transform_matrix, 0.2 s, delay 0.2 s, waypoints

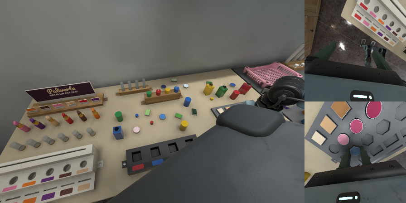R 195 -513 807, 1 0 -100, -75 -66 -1, 28. L 335 370 978, 0 0 -100, 0 -100 0, 110. Base. Head -32 50. Camera 194 -41 1261, 55 -34 -77, -53 -85 0
right matrix: 0.661 -0.750 0.012 0.195 -0.750 -0.661 0.000 -0.513 0.007 -0.009 -1.000 0.807; gripper: 0.028
left matrix: 1.000 0.001 0.000 0.335 0.001 -1.000 0.000 0.370 0.000 0.000 -1.000 0.978; gripper: 0.110
base: 0.000 0.000 0.000
head: -0.560 0.872

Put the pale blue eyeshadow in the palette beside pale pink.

right matrix: 0.654 -0.756 0.012 0.195 -0.756 -0.654 -0.001 -0.514 0.009 -0.009 -1.000 0.805; gripper: 0.025
left matrix: 1.000 0.001 0.000 0.335 0.001 -1.000 0.000 0.369 0.000 0.000 -1.000 0.978
head: -0.552 0.871
